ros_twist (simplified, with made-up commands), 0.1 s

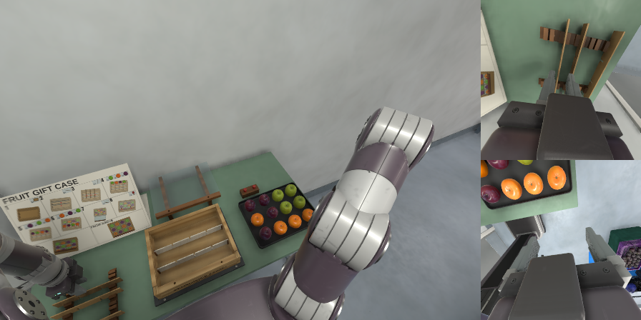R 239 -499 209, 0 0 -100, 0 -100 0, 94. L 397 369 96, 0 -1 -100, -100 0 0, 24. Base. Camera 16 -33 889, 63 -28 -72, -40 -92 0

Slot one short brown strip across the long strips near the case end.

right_twist: {linear: {x: 0.000, y: 0.000, z: 0.000}, angular: {x: 0.00, y: 0.00, z: 0.00}}
right_gripper: {position: 0.094}
left_twist: {linear: {x: 0.003, y: 0.105, z: -0.003}, angular: {x: 0.00, y: 0.00, z: 0.00}}
left_gripper: {position: 0.024}
cmd_vel: {linear: {x: 0.000, y: 0.000}, angular: {z: 0.00}}
